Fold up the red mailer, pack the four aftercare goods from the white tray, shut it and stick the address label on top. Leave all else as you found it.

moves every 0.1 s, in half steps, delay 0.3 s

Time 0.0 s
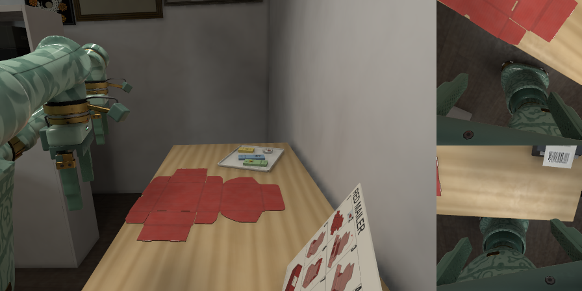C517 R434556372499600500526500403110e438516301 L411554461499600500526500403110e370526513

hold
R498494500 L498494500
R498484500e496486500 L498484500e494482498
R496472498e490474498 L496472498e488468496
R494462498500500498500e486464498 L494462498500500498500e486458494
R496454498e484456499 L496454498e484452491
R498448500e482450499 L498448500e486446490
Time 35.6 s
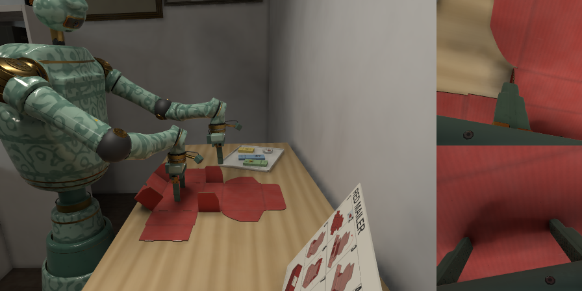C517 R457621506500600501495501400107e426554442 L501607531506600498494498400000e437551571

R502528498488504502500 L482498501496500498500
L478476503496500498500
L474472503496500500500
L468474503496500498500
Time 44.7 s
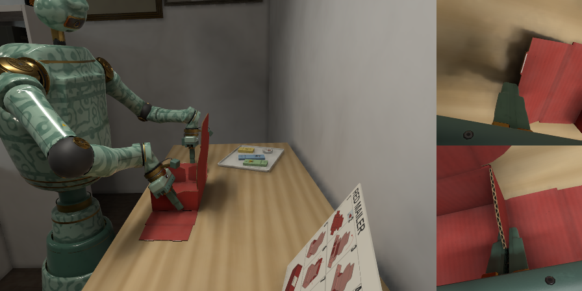C517 R463619473552586497493501400002e413551408 L464614571498598479493479402000e403561620

L496512452488500502500
L497540474498500500500e493528472
L498556488506500500500e491530470
L498550494518500501500
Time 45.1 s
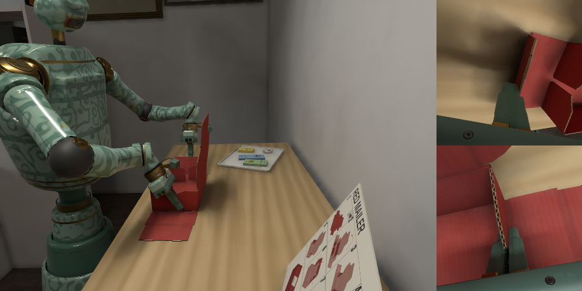C517 R463619473552586497493501400002e413551408 L463610559498594467493467406000e405564616

L498532492526500499500
L500500490526500497500
L500474490522500497500
L501462484518500499500
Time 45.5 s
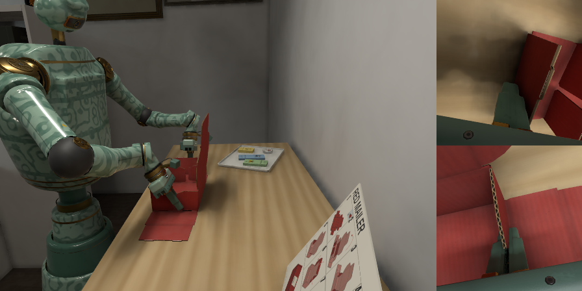C517 R463619473552586497493501400002e413551408 L463620556497597475493474404000e405568610

L499456476516500499500
L499452468516500495500
L499454464514500490500
L503458462507500484500
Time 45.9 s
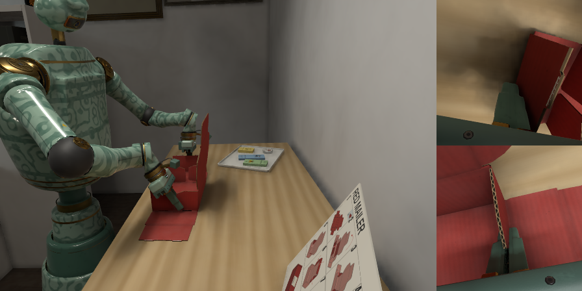C517 R463619473552586497493501400002e413551408 L463614555499600491493491401000e412565608

L505462460501500478500e507504484
L507464460497500474500e501510482
L509466460497500472500
L509468466497500470500
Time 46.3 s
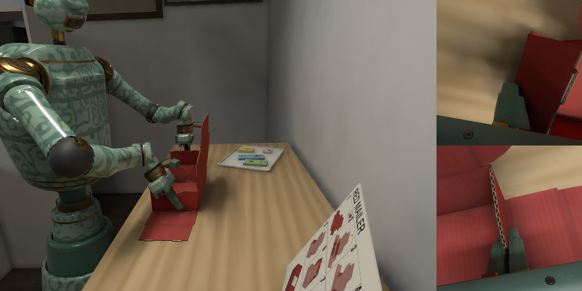C517 R463619473552586497493501400002e413551408 L462604547508600500493501400000e417563605

L509470472497500466540
L507480468497500466500
L507490460497500470540
L505512456499500478528
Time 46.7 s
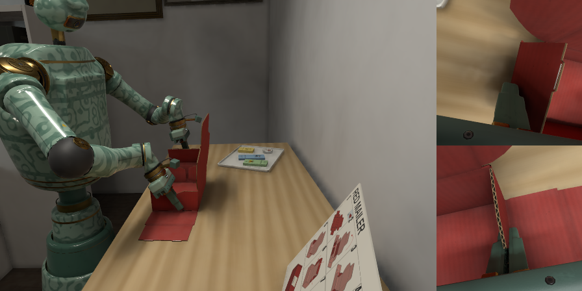C517 R463619473552586497493501400002e413551408 L464597540530595499493501400000e417565602

L505528456498500486500
L503522472
L500510492
hold
